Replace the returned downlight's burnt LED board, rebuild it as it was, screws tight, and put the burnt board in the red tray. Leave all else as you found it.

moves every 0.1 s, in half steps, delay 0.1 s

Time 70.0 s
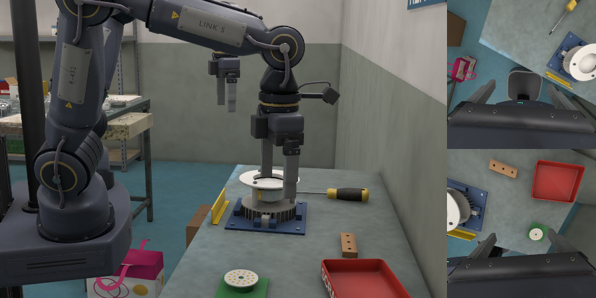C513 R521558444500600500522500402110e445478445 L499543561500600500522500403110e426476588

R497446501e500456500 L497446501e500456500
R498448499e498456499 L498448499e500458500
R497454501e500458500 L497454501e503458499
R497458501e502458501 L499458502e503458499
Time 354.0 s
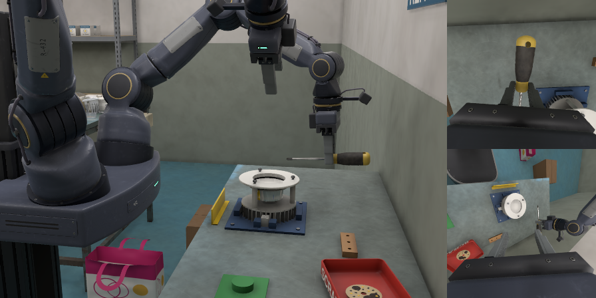C513 R521517472516582556523442578056e436467419 L563571534509600497467500406026e497479573

L451426433479564468500
L443444419473574468500
L437460412466580469500
L433468412462580473500
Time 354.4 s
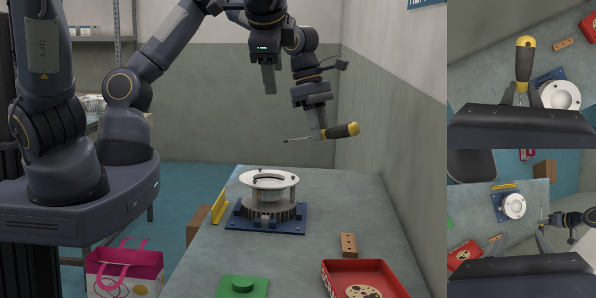C513 R521517471516582556523442578056e436468419 L554555520523594476430500429026e486469582

L428472412456580480500
L425472410454580485500
L425470415454578494500e566600566
L423468418454576499500
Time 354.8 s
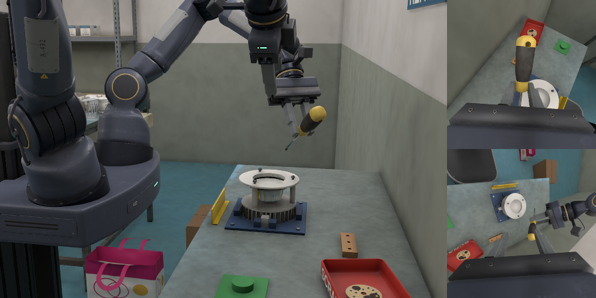C513 R521517471516582556523442578056e436468419 L539549502513579440402500478026e487475596

L439472437462562502500
L454480457472546504500
L473490477483524503500
L490496493493508501500
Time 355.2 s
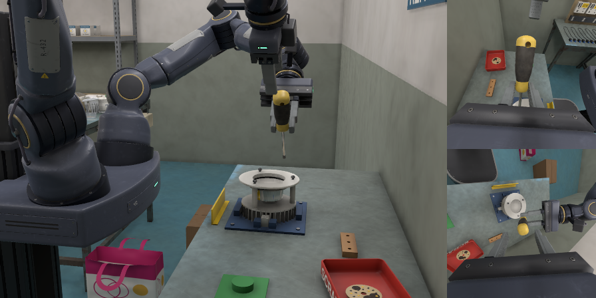C513 R521517472516582555523442578056e436467419 L527543488481560422403500524026e500495601

hold
hold
R504524520498500499500
R508550539
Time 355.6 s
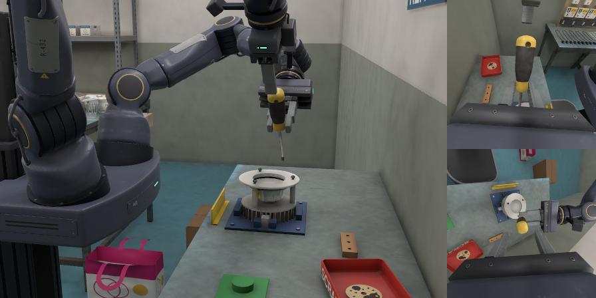C513 R521517472516582555523442578056e436467419 L526543487478557421404501527026e502498602

R511568552
R513572552
R511560543
R504540528
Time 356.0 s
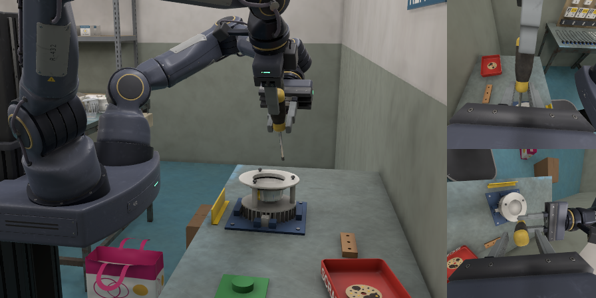C513 R524531482516582555522443579056e444471419 L526543487478557421404501527026e502498602

R500516513
hold
hold
R498500499498500499460
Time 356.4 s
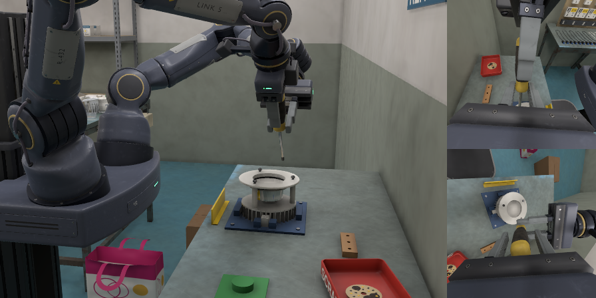C513 R525535484516582555522443579056e446472419 L526543487478557421404500527026e502498602

R498500499498500499460
R497498501500500500460
hold
R498498499500500500460
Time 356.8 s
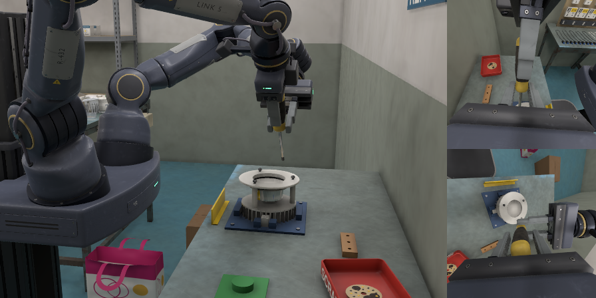C513 R525535484516582554522443579040e446472419 L526543487478557421404500527026e502498602

R498500499500500500467
hold
hold
R497498501
hold
hold
L497498501500500500526
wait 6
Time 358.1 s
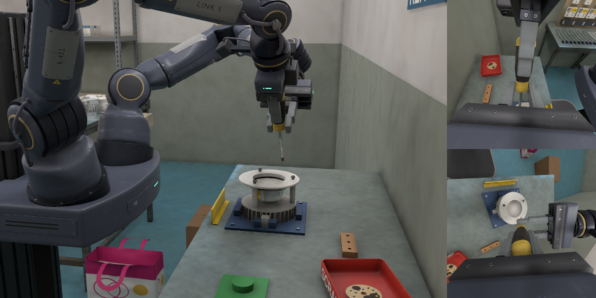C513 R525535484516582555523443579029e446472419 L526543487478557421404500527026e502498602

hold
hold
hold
L502498514
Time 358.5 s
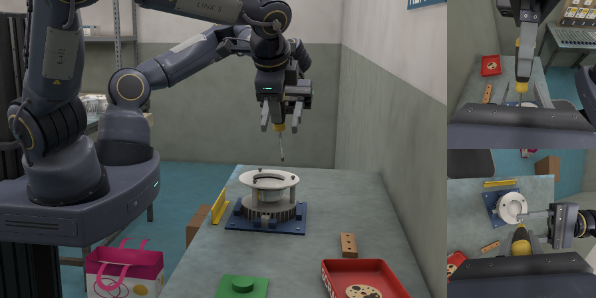C513 R525535484516582554523443579029e446472419 L526543487478557421404500527052e502497602

L508496539
R499494513493496501500 L507500571500494500500
R498488532483488503500 L498508596500488500500
R495482559469480505500 L483516609500480500500
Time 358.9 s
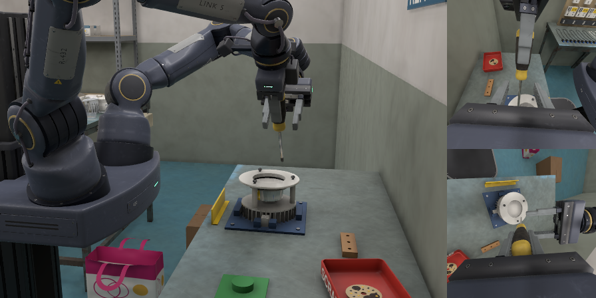C513 R525534486514584552521446582029e446472420 L527543497480558421403500524052e498497607

R490480579459476508500 L468526607500472500500
R484480592453472507500 L458534600500470500500
R480486596451472506500 L455536598500468500500
R479492587455474501500 L461530585500472500500
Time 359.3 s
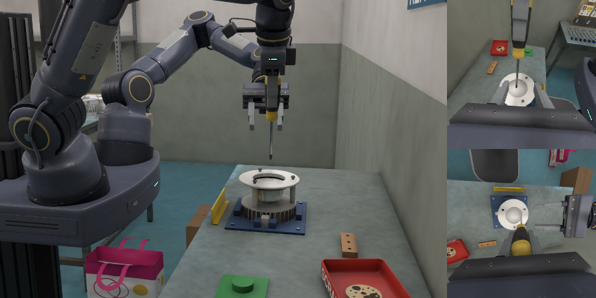C513 R522531505501598522505478598029e463470440 L519550522499557418400501502052e474492629

R477496573465478499500 L469524567500478500500
R481502551474484499500 L479514541500488500500
R486512531485490500500 L490506517
R493514515494496499500
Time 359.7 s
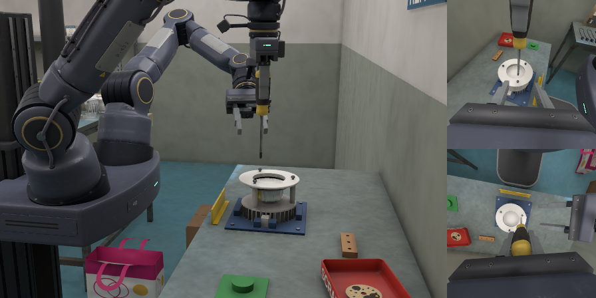C513 R519531516500600502493498600029e469470453 L515554532508557418400501491052e463491634

R496506505498498499500 L499500497501500503500
hold
L496498498500500500500
hold
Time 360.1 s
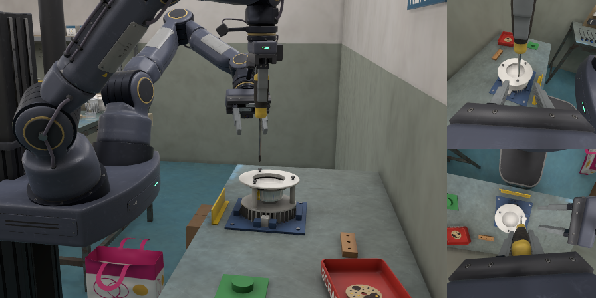C513 R519532518500600500492500600029e470470456 L515554532507557418400500491052e463491634

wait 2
R497498497 L499498497
hold
R497498497
R497498497
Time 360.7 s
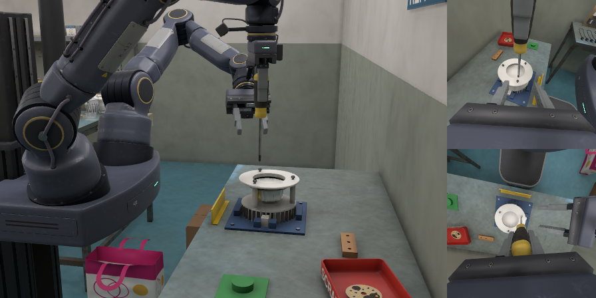C513 R519532517500600500492500600029e470470456 L515554531507557418400500491052e463491634

hold
hold
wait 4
R498514499500538500500
R499526502503568499500
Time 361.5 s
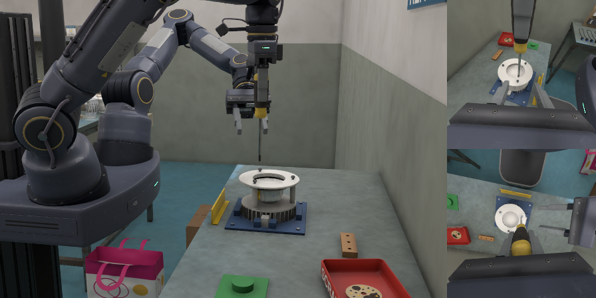C513 R519532517500600500492500600029e470470455 L515554531507557418400500491052e463491634

R499526502503554499500
R498518499500530500500
R498510499500550500500
R497506497500590500500
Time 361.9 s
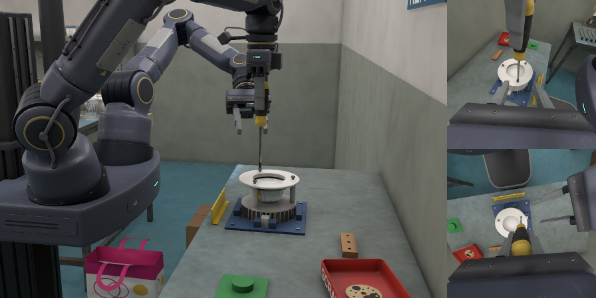C513 R519537518501600501527499596029e469470457 L515554531507557418400500491052e463491634

R497504497500610500500
R499502497500614500500e488488516
R498504499500616500500
R499504497500618500500
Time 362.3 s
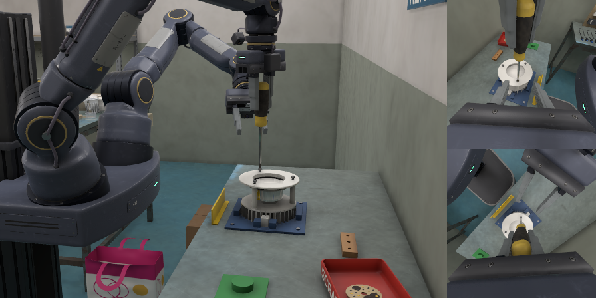C513 R519537518501600500583499555029e466467460 L515554532507557418400500491052e463491634

R496504498500620500500
R497504497500620500500
R497504497501618498500
R497504497501616498500
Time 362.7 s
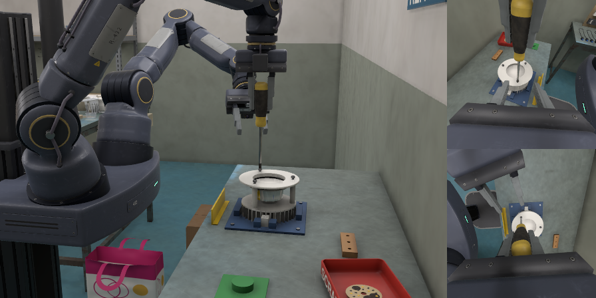C513 R519537518501600499597499475029e463464464 L515554531507557418400500491052e463491634

R499504497500618500500
R499504497500618500500
R498504499500618500500
R496504498501616498500
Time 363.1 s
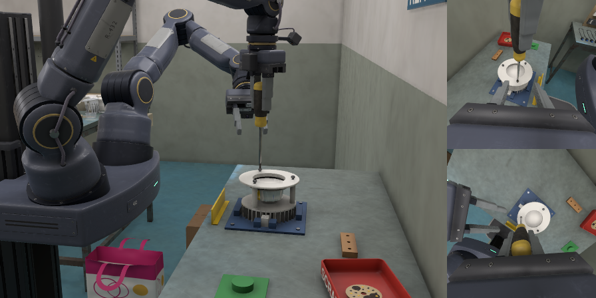C513 R519537518500600499545500411029e460462469 L515554531507557418400500491052e463491634

R497504497501618498500
R499504497500618500500
R499504497500620500500
R498504499498618499500
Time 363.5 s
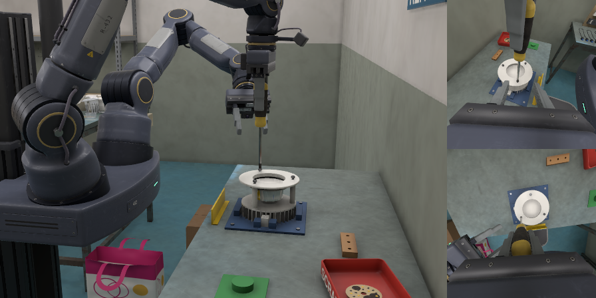C513 R519537518499600500465500406029e457460474 L515554531507557418400500491052e463491634

R496504498498620499500
R497504497498620499500
R497504497498618499500
R497504497498618499500
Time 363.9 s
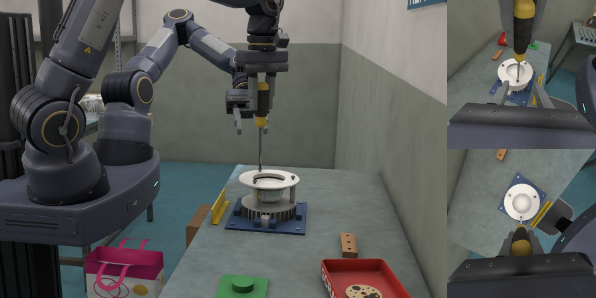C513 R519537518499600500407499464029e454459479 L515554532507557418400500491052e463491634

R497504497498616499500
R497504497498616499500
R497504497498618499500
R497504497498610499500
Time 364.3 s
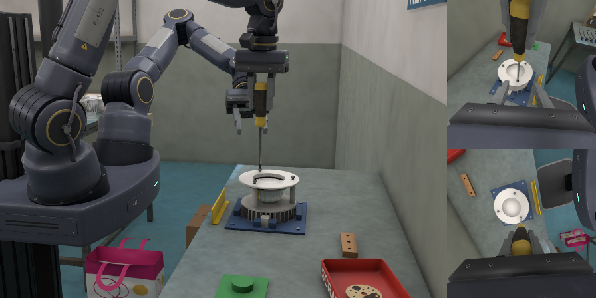C513 R519537518499600501411499546029e450458485 L515554532507557418400500491052e463491634

R497504497498570499500
R497504497498526499500
hold
hold
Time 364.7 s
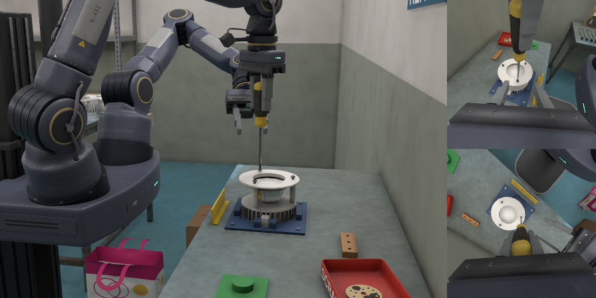C513 R519538518500600501446499584029e448458489 L515554532507557418400500491052e463491634

R499496497
R499488497499492502500
R499488497500450500500
R496494498498404499500
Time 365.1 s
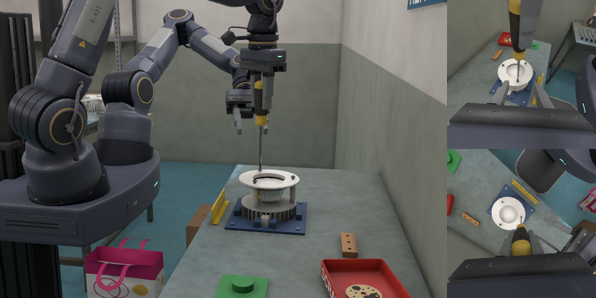C513 R519536518499600501441499581029e448458489 L515554531507557418400500491052e463491634

R496496498498380499500
R496498498500374500500
R498498499502374501500
R498498499500374500500
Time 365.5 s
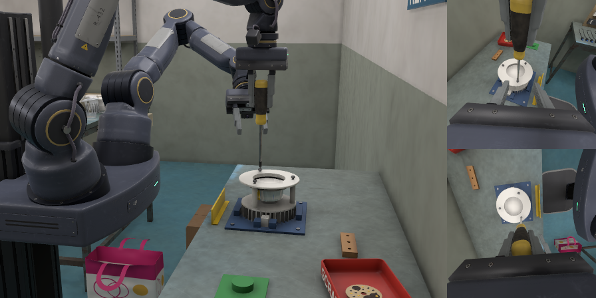C513 R519536518499600500401499511029e451458483 L515554532507557418400500491052e463491634

R498496499500374500500
R496498498500376500500
R496498498500378500500
R496500498500376500500
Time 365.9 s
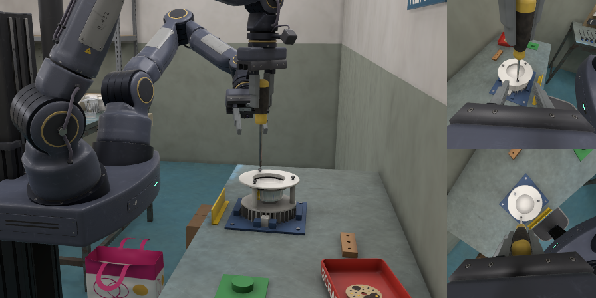C513 R519536518500600500430499429029e454459477 L515554532507557418400500491052e463491634

R498498499500376500500
R499498497500374500500
R499498497500374500500
R496498498498374499500
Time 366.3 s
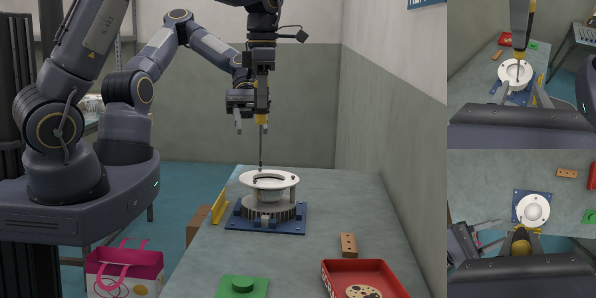C513 R519536518500600499512499401029e458460472 L515554532507557418400500491052e463491634

R496498498498376499500
R498498499500376500500
R499500497500376500500
R498500499500376500500
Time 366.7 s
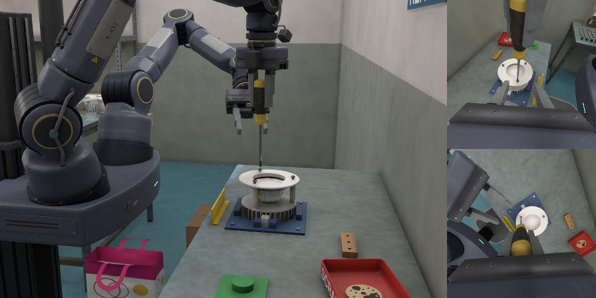C513 R519536518501600499585499447029e461462467 L515554532507557418400500491052e463491634

R496498498498374499500
R496498498500372500500
R496498498500374500500
R498498499500374500500
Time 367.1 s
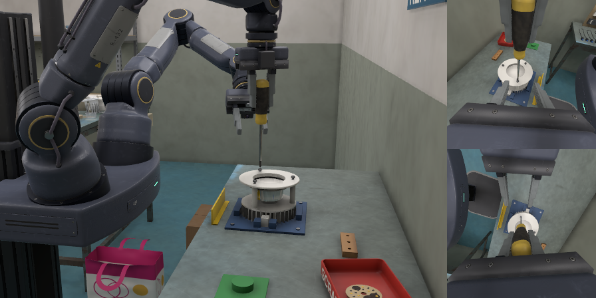C513 R519536518501600500590499545029e465466461 L515554531507557418400500491052e463491634

R498498499500376500500
R498500499500374500500
R496500498500376500500
R496498498501372498500
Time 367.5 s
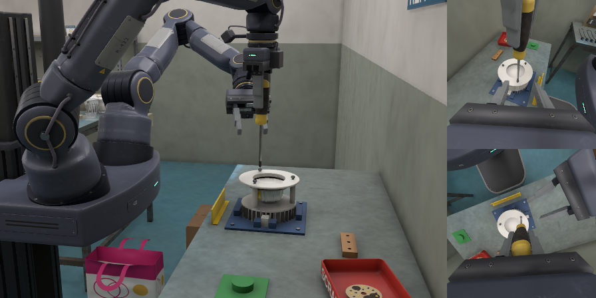C513 R519536518500600501532499595029e468468458 L515554532507557418400500491052e463491634

R496498498501376498500
R496500498500382500500
R498506499500426500500
R498512499500480500500
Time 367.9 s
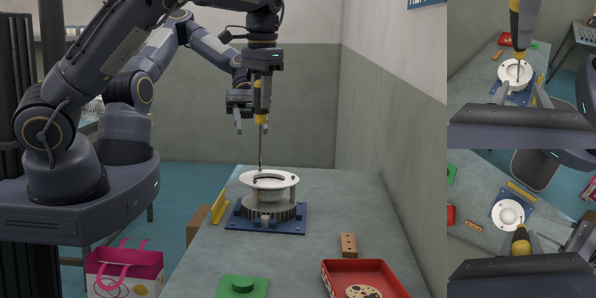C513 R519536518500600501451499587029e472472454 L515554531507557418400500491052e463491634

R496508498500544500500
R496502498500594500500
R498502499500622500500
R498502499500626500500
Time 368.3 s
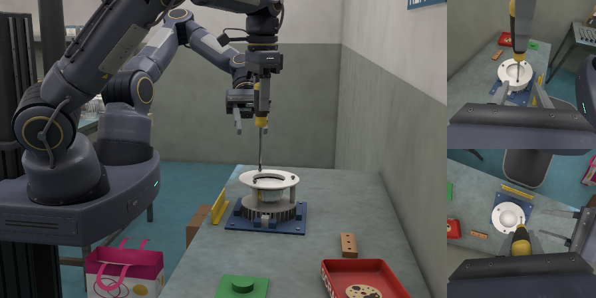C513 R519538518500600501487499599029e471472455 L515554531507557418400500491052e463491634

R498502499500628500500
R498502499500626500500
R498502499500628500500
R496502498501628498500
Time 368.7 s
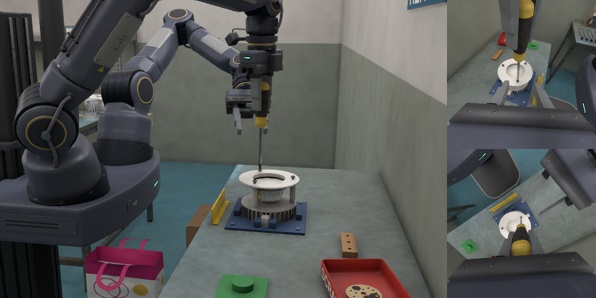C513 R519538518501600500570500572029e467467459 L515554531507557418400500491052e463491634

R496502498501626498500
R499502497503626499500
R499502497502626501500
R499502497500626500500
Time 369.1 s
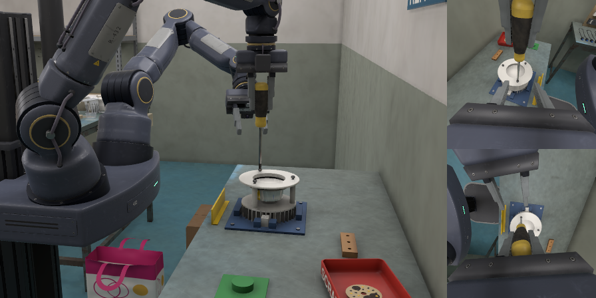C513 R519538518501600500600499491029e463464464 L515554531507557418400500491052e463491634

R498502499501630498500
R498502499501626498500
R498502499501628498500
R499502497501628498500
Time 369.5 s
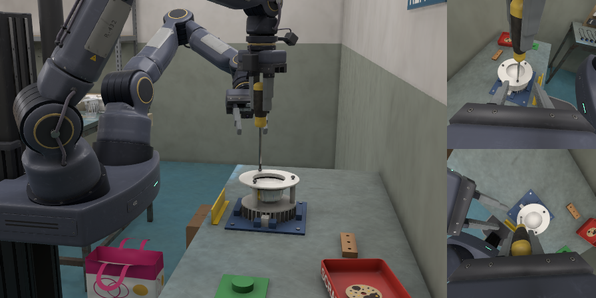C513 R519538518500600499545499411029e459461471 L515554531507557418400500491052e463491634

R499502497501628498500
R499504497501626498500
R498504499500626500500
R498502499500628500500
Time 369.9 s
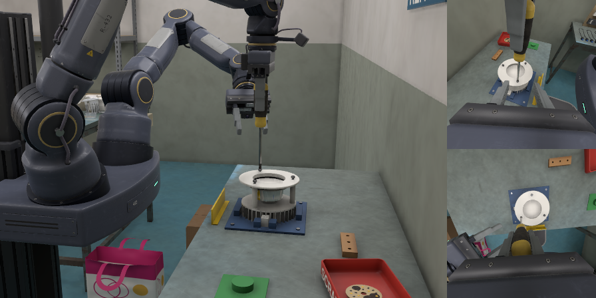C513 R519538518499600500458499409029e456460476 L515554531507557418400500491052e463491634

R498504499500626500500
R497504497500628500500
R496504498498628499500
R496504498498626499500
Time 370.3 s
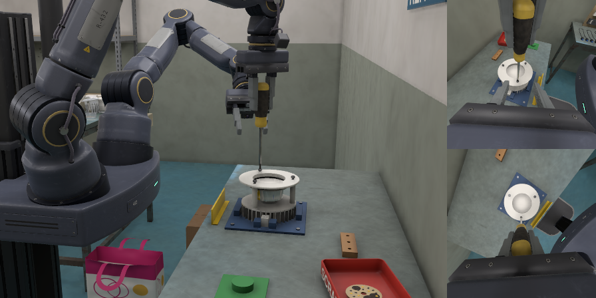C513 R519538518499600501406499466029e454459480 L515554531507557418400500491052e463491634

R497504497500626500500
R497504497500630500500
R496504498500626500500
R498504499498618499500
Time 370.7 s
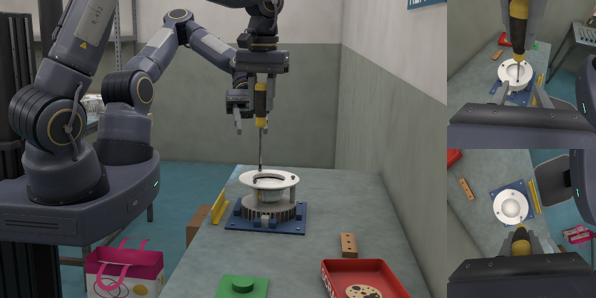C513 R519538518499600501414499552029e450458486 L515554531507557418400500491052e463491634

R498504499500578500500
R499504497500530500500
hold
hold
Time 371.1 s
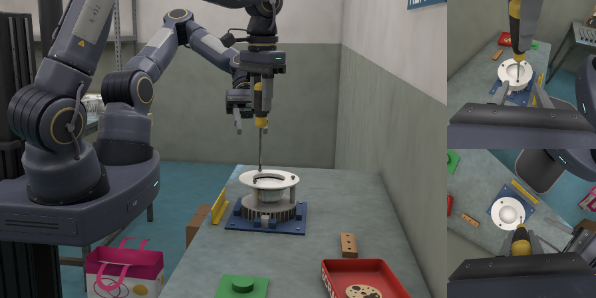C513 R519538518500600501446499584029e448459491 L515554531507557418400500491052e463491634

R496496498
R496488498498492499500
R496488498498452499500
R498492499500406500500
R499498497500378500500
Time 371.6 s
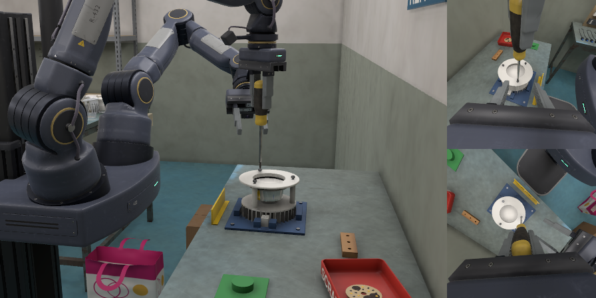C513 R519536518500600500429500570029e449458488 L515554532507557418400500491052e463491634

R499498497500374500500
R496498498500376500500
R496498498500378500500
R496498498500376500500
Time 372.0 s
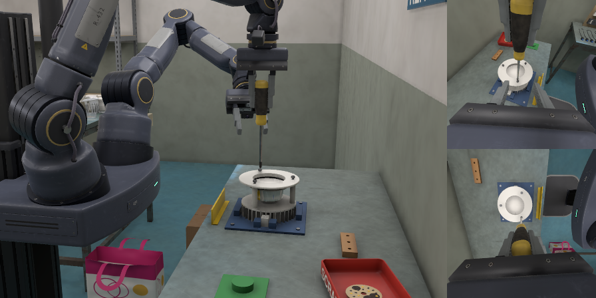C513 R519536518500600500400500499029e451458483 L515554531507557418400500491052e463491634

R498498499500374500500
R498498499500376500500
R498498499500374500500
R496498498500374500500
